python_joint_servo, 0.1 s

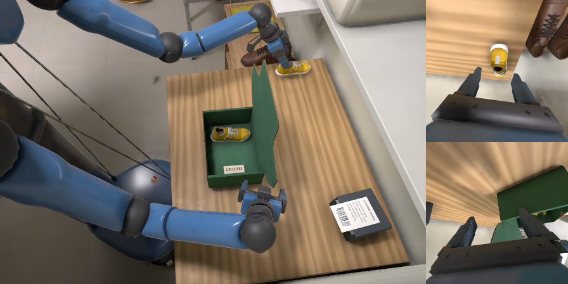R joints 13 20 93 45 -103 -71, 582 -179 110, 22 65 -73, -95 31 -1, 94. L joints 15 37 66 11 -72 -20, 742 356 85, 53 -4 -85, 7 100 0, 66. Torso joints 705. Base. Camera 460 -423 868, -2 48 -88, 100 -4 -4
right.servo_j([0.234, 0.353, 1.621, 0.778, -1.803, -1.236])
right.gripper.move(0.094)
left.servo_j([0.267, 0.637, 1.158, 0.184, -1.263, -0.341])
left.gripper.move(0.066)
torso.move(0.705)
base.move(0.000, 0.000, 0.000)

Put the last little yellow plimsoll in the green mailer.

right.servo_j([0.233, 0.355, 1.618, 0.778, -1.803, -1.236])
left.servo_j([0.241, 0.693, 0.959, 0.136, -1.107, -0.255])
